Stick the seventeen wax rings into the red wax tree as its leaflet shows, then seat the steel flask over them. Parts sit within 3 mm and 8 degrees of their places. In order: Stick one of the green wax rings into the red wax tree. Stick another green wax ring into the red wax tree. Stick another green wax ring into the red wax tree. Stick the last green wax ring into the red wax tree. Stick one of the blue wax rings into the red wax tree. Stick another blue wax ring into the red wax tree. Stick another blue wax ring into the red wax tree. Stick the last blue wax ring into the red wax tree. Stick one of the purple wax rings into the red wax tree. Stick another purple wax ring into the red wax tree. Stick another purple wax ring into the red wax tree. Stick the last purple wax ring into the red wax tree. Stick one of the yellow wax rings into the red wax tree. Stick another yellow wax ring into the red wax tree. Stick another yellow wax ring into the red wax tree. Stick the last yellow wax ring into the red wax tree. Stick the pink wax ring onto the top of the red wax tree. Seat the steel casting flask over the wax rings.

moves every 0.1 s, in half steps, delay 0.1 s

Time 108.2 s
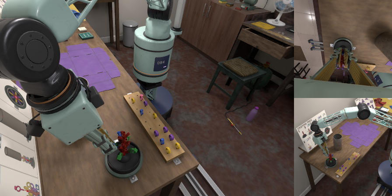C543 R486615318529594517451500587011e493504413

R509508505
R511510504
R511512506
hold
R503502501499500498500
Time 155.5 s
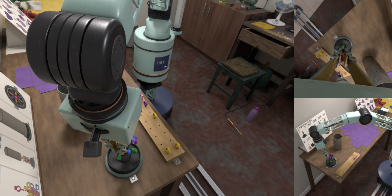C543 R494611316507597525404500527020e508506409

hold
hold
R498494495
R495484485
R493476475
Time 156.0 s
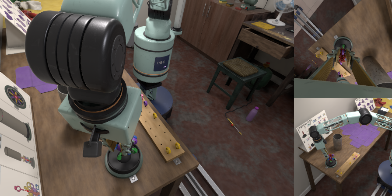C543 R494609314507597525404500527026e508508408

R493470468
R492462471498506501500
R494458476496516502500
R496450486493526503500
R499452492491532504500
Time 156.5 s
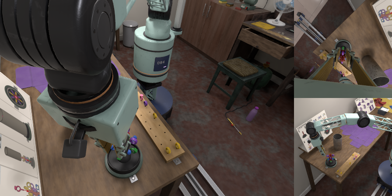C543 R492599307508597521407500538026e506513406

R501456508491534504500
R507476525491532504500
R511488541489532505500
R515496548490534507500
R513502549490534507500
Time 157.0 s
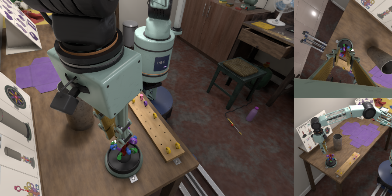C543 R494593315509599510424500565026e508488420

R514506546492534508500
R513506549492534508500
R515510548493534510500
R515512548495534509500
R514514546495534509500
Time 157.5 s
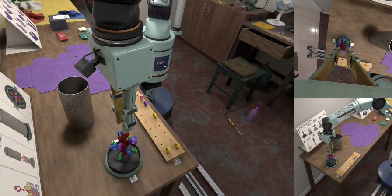C543 R498596328503600501450501587026e513468436

R512514547498534510500
R512512547498534510500
R513516545498534510500
R514514546500534511500
R514516546500534511500
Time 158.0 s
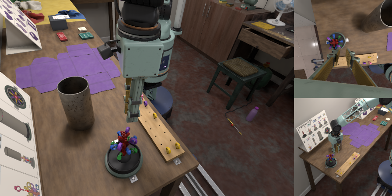C543 R502601341494600498481501598026e519459445

R514518546500534511500
R514516546502534510500
R514516546503534512500
R511518545503534512500
R514520546504534509500
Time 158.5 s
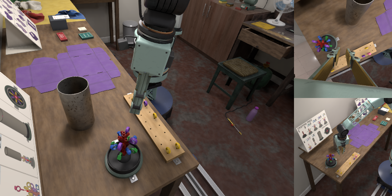C543 R505605354483599501514502599026e526454450

R512520547506536508500
R514518546507536510500
R515520544507534510500
R513522545507534510500
R512522547508534509500
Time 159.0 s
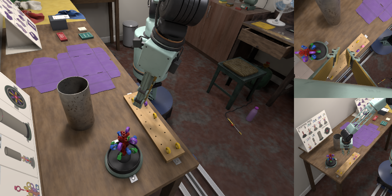C543 R509611367477597511547501588026e530455449

R513522545508534508500
R512524543508534508500
R512526543510536507500
R513526545510536507500
R512526543510534507500
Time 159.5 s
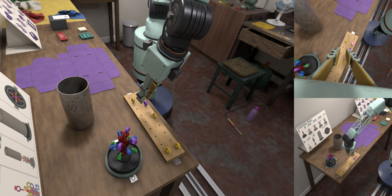C543 R512618379476594525573501568026e533458445

R512532538511534506500
R510538533511530504500
R507542525508522503500
R505546515504512500500
R502546504
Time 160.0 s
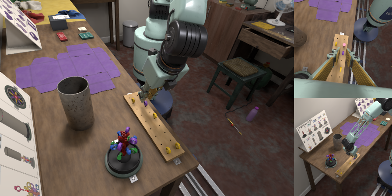C543 R515628387479591537587501549026e533466437

R501532502
R500518500
R500506500
hold
hold
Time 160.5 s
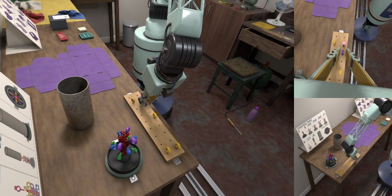C543 R515633387479591537587500549026e532468434

hold
R500500500500500500474
hold
hold
hold
hold
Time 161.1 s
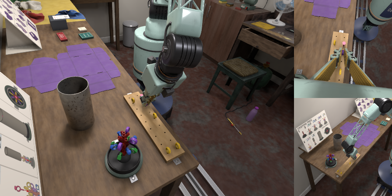C543 R515633387479591537587500549007e532468434

hold
R500494500
R500478500
R498458496497496499500
R492440486490490493500
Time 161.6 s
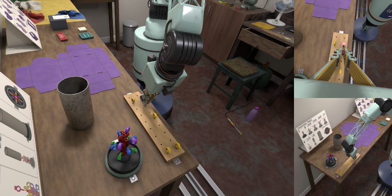C543 R515628387479591536586500550007e532465437

R484434474484482489500
R474440461481478487500
R469454448481476487500
R464464439480476485500
R463470435481476482500
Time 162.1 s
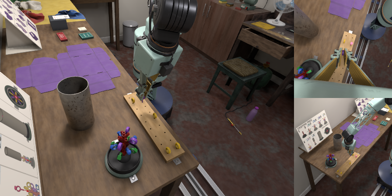C543 R508614375486597517574499567007e526454450

R460476434481476482500
R459482433479476481500
R459484433479476481500
R459486433480474480500
R459488431482474479500
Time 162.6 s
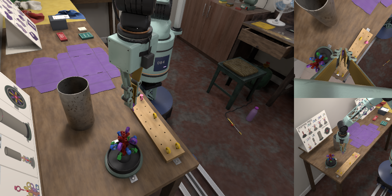C543 R497608357501600500556499583007e513455451

R460490430483476477500
R462492429485476476500
R463494431487476475500
R465496430487478475500
R468498433488480477500
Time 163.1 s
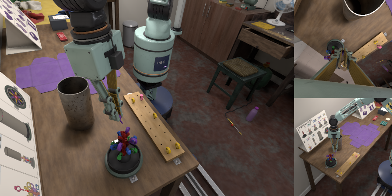C543 R486606338523597493535499594007e498465442

R481504441492484482500
R491512454493490488500
R504516474495496493500
R509512492
hold
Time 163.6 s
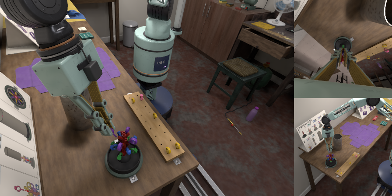C543 R484608328533594491526500596007e491475435

hold
R504504500
R508508499
R510510498
R510510498
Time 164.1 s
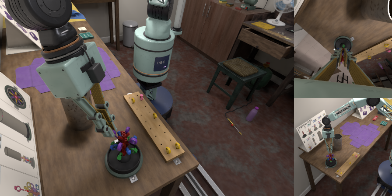C543 R486609328533594491527500596007e492475435

R510510498
R512512497
R510508498
hold
hold
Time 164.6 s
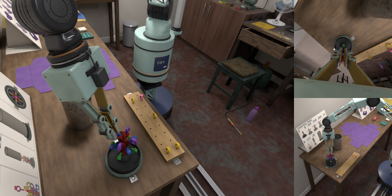C543 R487611327532594490527501596007e493475434

R502504499501500497519
hold
R504502500500500500500
hold
hold
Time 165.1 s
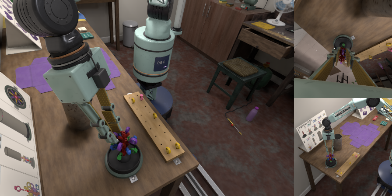C543 R488611327533594491527500596026e493476434

R497502499
R494494501
R485484505
R475474509
R471470513
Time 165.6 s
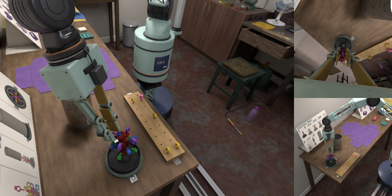C543 R485608328533594491527500596026e492475435

R479476527502504504500
R493490549505512511500
R508502564506518519492
R516508567508522523500
R520510565510524524500
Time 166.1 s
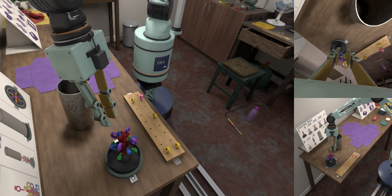C543 R484606341522597490539501592018e497463446

R520514565515524524500
R522514565515522524500
R524516564517522523500
R524514564517524523500
R524516564519524522500
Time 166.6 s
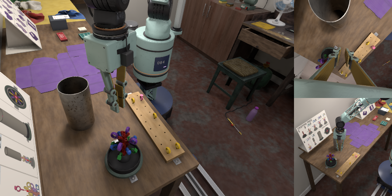C543 R489610359500600498559501581018e510454452

R524518564520522520500
R523520562520524520500
R523522562520524520500
R524522564521524517500
R522526560522524516500
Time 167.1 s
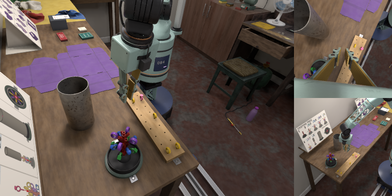C543 R496615376485598515575501566018e519454451

R522530560524524516500
R522538554524522514500
R519546548521520513500
R513550534517516508500
R507552516
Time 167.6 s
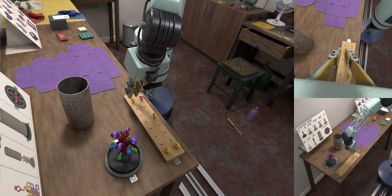C543 R501626390479591535587501550018e524462440

R502544504
R500530500500500500500
R500516500
hold
R500500500
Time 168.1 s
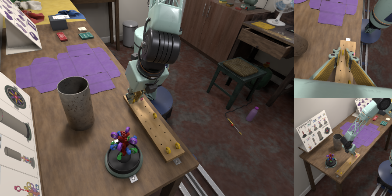C543 R501633390479591537587500549018e524467436

R500500500
hold
R500500500500500500482
hold
hold
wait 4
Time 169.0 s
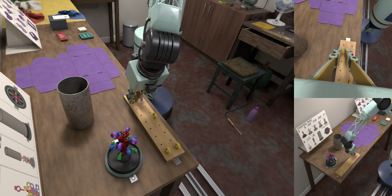C543 R501633390479591536587500549007e524467436

hold
hold
hold
R500490500
R500474500
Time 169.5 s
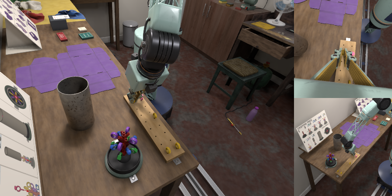C543 R501633390479591537587500549006e524466436

R499456492494500496500
R494444476485500491500
R489438459478500486500
R485442441473500483500
R482448429473500483500
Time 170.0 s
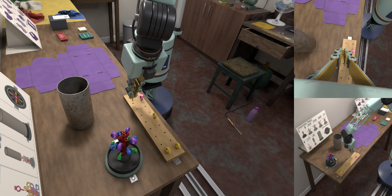C543 R499618382487597523587500550006e520456448

R481454423470500482500
R480460419469502483500
R480460419469500483500
R480464419469500483500
R479466417468500481500
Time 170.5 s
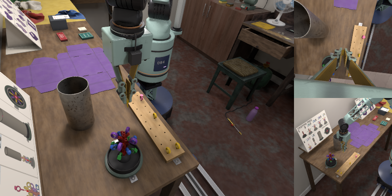C543 R494606360502600498587500549006e512452455

R481470417466500482500
R483472416466500482500
R488480422469500485500
R493490435475500489500
R500502454483502492500
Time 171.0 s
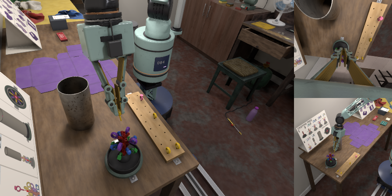C543 R490600339515595474587500550006e504453455

R503510472
R503510488
R503506497
hold
hold
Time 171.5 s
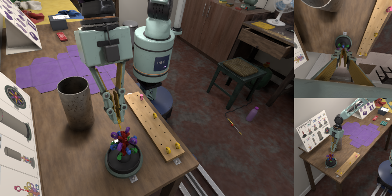C543 R490601336517594470587500549006e504454454

hold
R501504497
R504506494
R506510493
R506510493
R505512491
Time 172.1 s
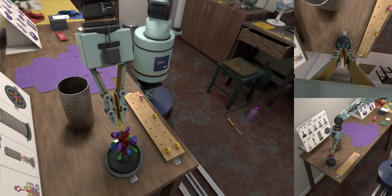C543 R491603334517594470587500549006e504455452

R507512490
R504508494
hold
hold
R501504497500500500520
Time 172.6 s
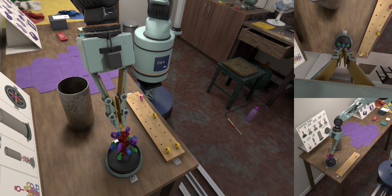C543 R492604333517594470587500549006e504456451

hold
hold
hold
hold
hold
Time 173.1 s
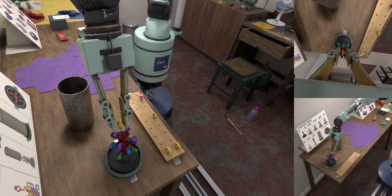C543 R492605333517594470587500549026e504457451

R498494505
R493484514
R488474523
R487470530
R501480541505500502500
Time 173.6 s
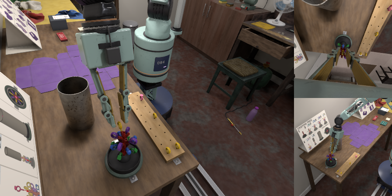C543 R490601336517594470587500549026e504453456

R528500553517500508500
R551522556526498515500
R560532552532498519500
R561534550535500520500
R560536548537500521500
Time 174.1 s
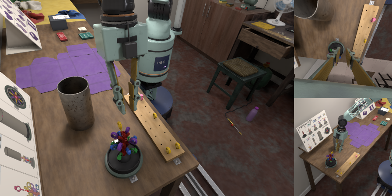C543 R501603351507599487587500549026e515451455

R560538548537500521500
R560542546537500521500
R557544545537500521500
R555548541537500519500
R552556538534500518500
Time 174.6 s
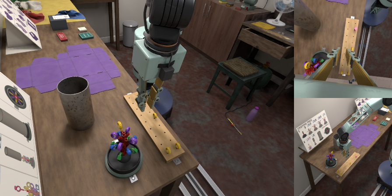C543 R516614363489598519587500549026e530462440

R545564533531500517500
R532566523523500512500
R514562511511500506500
R502546504
R502530499
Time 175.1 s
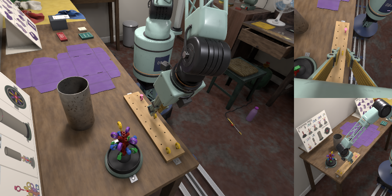C543 R525630370479590537587500549026e538477427

R500516500
R500506500
hold
hold
R500500500500500500474
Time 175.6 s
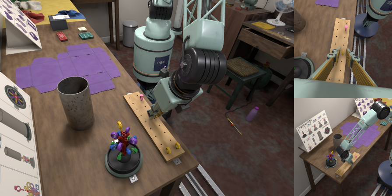C543 R525633370479591537587500549026e538477426

hold
hold
hold
hold
hold
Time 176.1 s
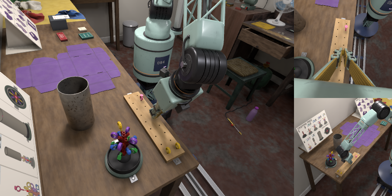C543 R525633370479591537587500549006e538477426

R500490500
R500474500
R496458495497494497500
R485446487494484496500
R473442479490476493500
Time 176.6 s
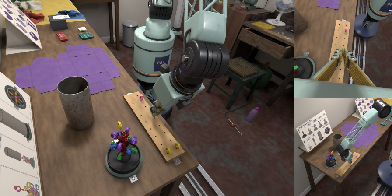C543 R524627369479591534585500552006e537472431

R466448473488470492500
R460454469487468490500
R459458466486468489500
R458460464488466488500
R458460464488466488500
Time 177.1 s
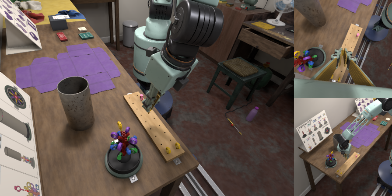C543 R514613361480596518566499575006e530461441

R455462463488466488500
R455462463489466485500
R455464463491468484500
R455466463491468484500
R454466461491466484500
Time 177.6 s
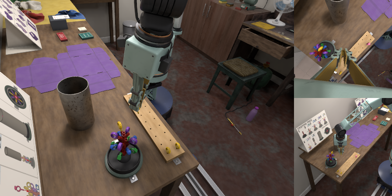C543 R502603350490599505539499592006e520457447

R455466463493466484500
R454468461495468483500
R454468459496466482500
R455470458496466482500
R457474458499468483500
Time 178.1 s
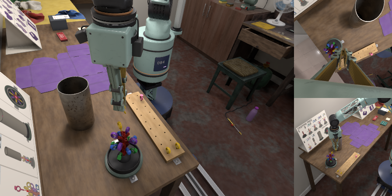C543 R489593340506600500506500600006e507461444

R458476455499468483500
R459482451501466482500
R466492447503466481500
R480508445504468483500
R497526449504470485500
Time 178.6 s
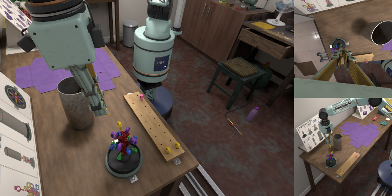C543 R479588326521598506474500597006e494480429

R516544456504470485500
R528554468505474487500
R531552482506480489500
R528540494503488492500
R521528502
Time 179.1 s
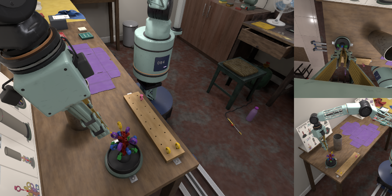C543 R483599317529594516451500587006e492501415

R511514506
hold
hold
hold
hold
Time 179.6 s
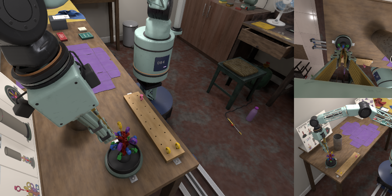C543 R486601318530594516451500587006e493500416

R503504501
R505506502500498500500
R508508503
R509508505
R510510507
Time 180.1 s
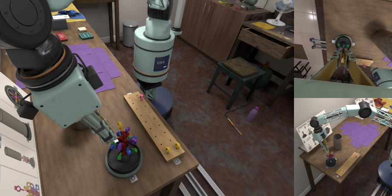C543 R487603319530594517450500587006e494499416

R511512506
hold
hold
R503504501500500500520
hold
